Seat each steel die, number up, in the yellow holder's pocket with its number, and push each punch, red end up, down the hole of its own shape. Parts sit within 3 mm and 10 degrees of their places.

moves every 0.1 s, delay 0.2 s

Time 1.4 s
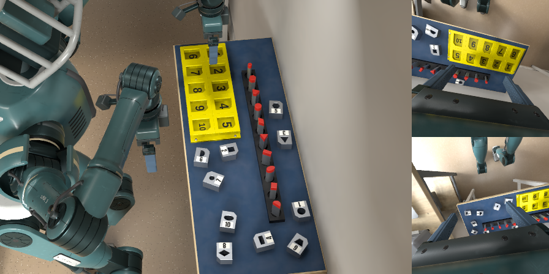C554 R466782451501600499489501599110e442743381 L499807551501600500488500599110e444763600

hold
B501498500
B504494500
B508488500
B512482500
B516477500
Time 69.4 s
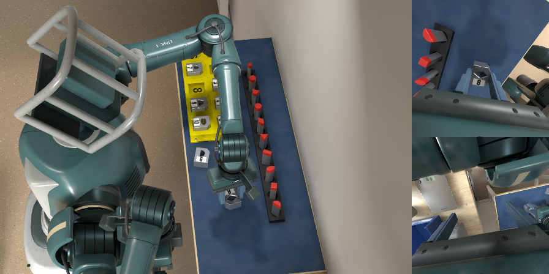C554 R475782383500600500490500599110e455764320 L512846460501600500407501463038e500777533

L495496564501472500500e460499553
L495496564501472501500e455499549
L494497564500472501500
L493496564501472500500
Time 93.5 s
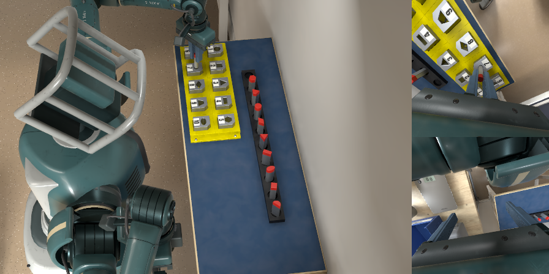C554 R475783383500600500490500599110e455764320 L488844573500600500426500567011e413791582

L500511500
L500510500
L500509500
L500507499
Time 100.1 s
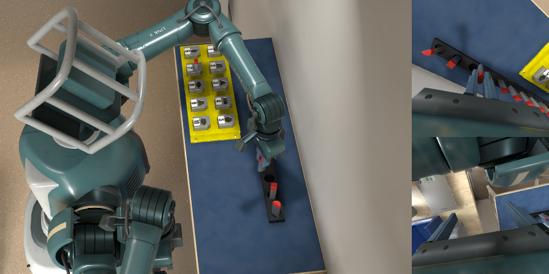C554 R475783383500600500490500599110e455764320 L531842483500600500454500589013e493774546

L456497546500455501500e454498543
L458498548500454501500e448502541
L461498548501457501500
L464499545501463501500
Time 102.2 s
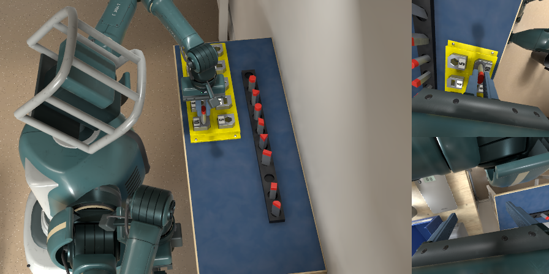C554 R475782383500600500490500599110e455764320 L494844522501600500401501489013e448779581

L500510500
L500510500
L500509500
L500507500
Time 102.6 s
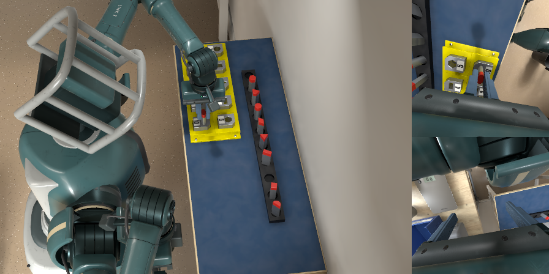C554 R475783383500600500490500599110e455764320 L494848522501600500401501489013e449780581

L500504500
hold
hold
L500502500500499500510
hold
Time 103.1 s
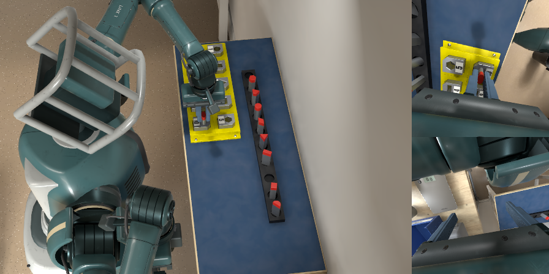C554 R475783383501600500490500599110e455764320 L494850522501600500401501489013e449781581

hold
hold
L500498500
L500488500
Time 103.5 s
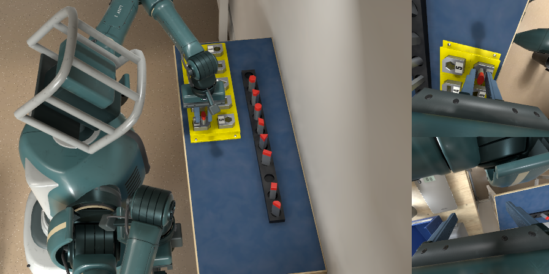C554 R475783383500600500490500599110e455764320 L494851522501600500401501488023e449781581

L500477500
L501470499500501500500e497489500
L503471495500503500500e503487498
L511480484500510500500e520485492
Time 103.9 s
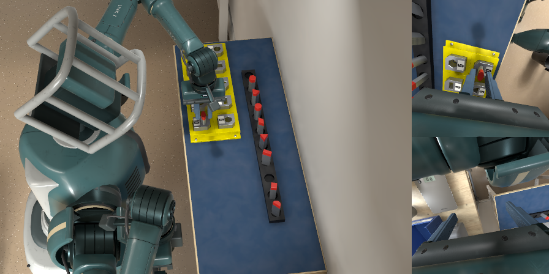C554 R475782383500600500490500599110e455764320 L494846522501600500401501488023e448780581

L519490472500520500500
L526495461500532500500
L530497455500541500500
L531498454500547500500e552490464
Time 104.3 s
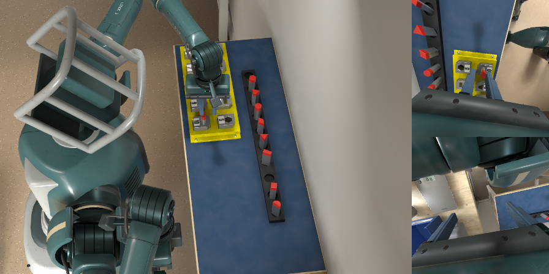C554 R475783383500600499490501599110e455764320 L499837516501600500400501504023e456774577

L530499456499549500500e545493463
L528499458499549500500
L527500460499549500500
L527500460500549500500
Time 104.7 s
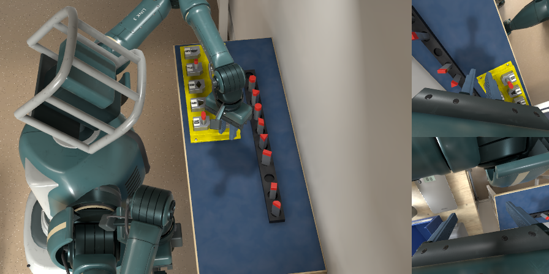C554 R475782383501600499490501599110e455764320 L512835496500600500424500565023e479769562

L528500459500549499500e529503460
L529500457499549499500e526503458
L530500456499548500500
L530503456500544500500
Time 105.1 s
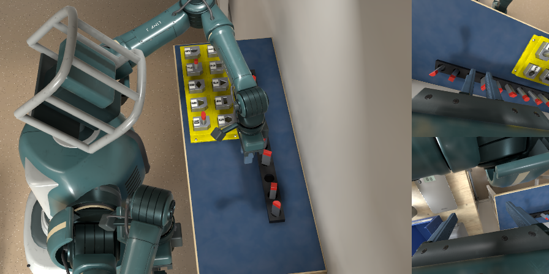C554 R475782383501600499490501599110e455764320 L524835479500600500488500599023e493771546

L529507458500537499500
L523513467499526499500
L516516478499515499500
L509512490500507499500
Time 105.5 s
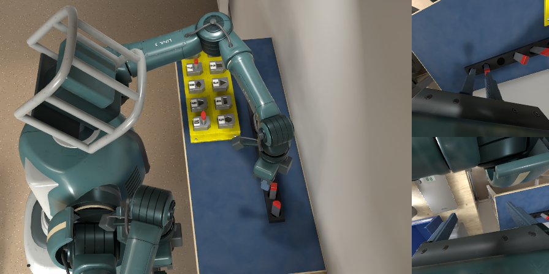C554 R475783383500600499490501599110e455764320 L538837457499600500554500584023e503776521

L503506497500502499500
hold
hold
hold
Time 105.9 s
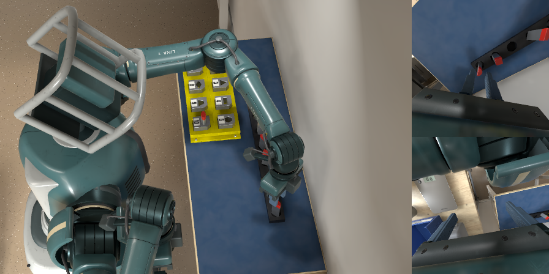C554 R475783383500600500490501599110e455764320 L541841453500600500562500578023e504778518

hold
L502506499
L504512498
L503516499
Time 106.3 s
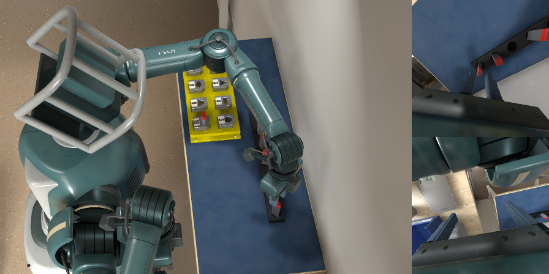C554 R475783383500600500490500599110e455764320 L541842453500600500562500578023e504778518

L500517500
L500514500
L500509500500500500477
L500505500
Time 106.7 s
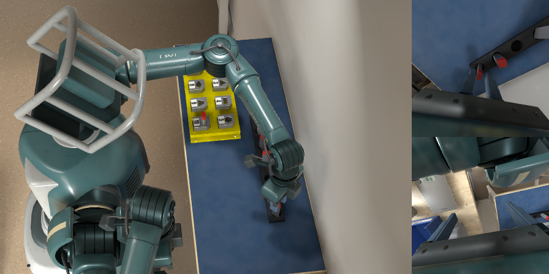C554 R475783383500600500490500599110e455764320 L542849453500600500562500578023e505782517

hold
hold
hold
hold
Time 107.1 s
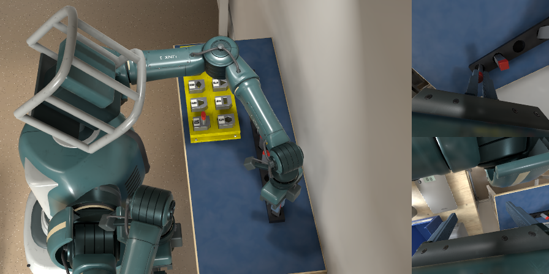C554 R475783383500600500490500599110e455764320 L542850453500600500562500578010e505783517

L500498500
L500488500
L497477501500499500500
L486476506500493500500
L473481512500487500500
L467489524500480500500e490485534
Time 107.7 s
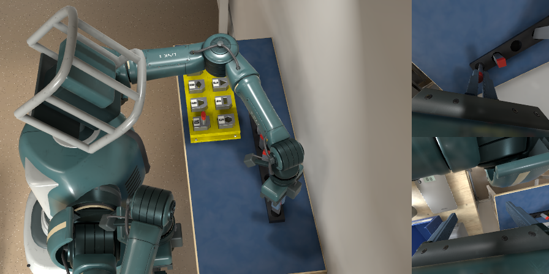C554 R475783383500600500490500599110e455764320 L541845453500600500562500579010e505781518

L467494536500473501500e485486543
L473497549500465501500
L480499558501459501500
L485500562500455501500
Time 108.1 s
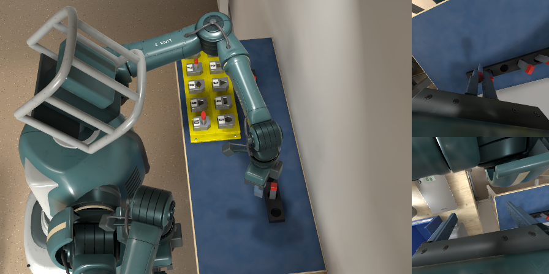C554 R475783383500600500490500599110e455764320 L527840465501600499531500595010e498774537

L489500562500452501500
L491500560501451501500
L492500558501450501500e462499539
L492500557501450500500e460499535
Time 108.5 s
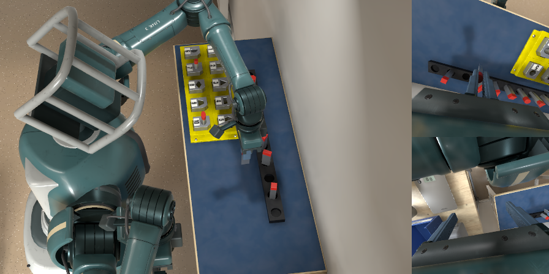C554 R475782383500600500490500599110e455764320 L522839488501600499473501596010e487773554

L492500555500451500500e460504531
L492500554500451500500e460506527
L492500554501451501500e461506523
L493500554501451501500e462507519
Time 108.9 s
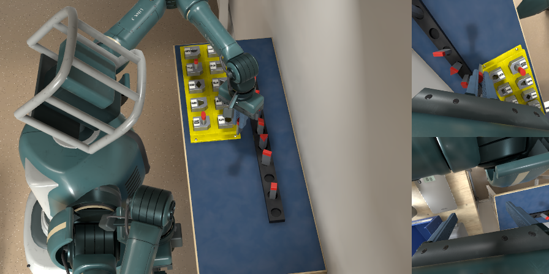C554 R475782383500600500490500599110e455764320 L518839513501600499415501552010e470774570

L493500554501450500500e463509516
L491500555501451500500e462509514
L490499556500451500500
L486500557500451500500
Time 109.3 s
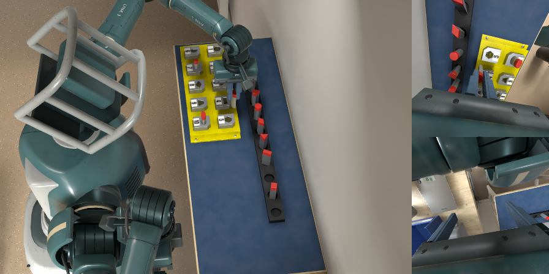C554 R475783383500600500490500599110e455764320 L514840537500600500402500480010e453777579

L481500558501451500500
L474499557501453500500
L468499555500456500500
L464500550500461500500
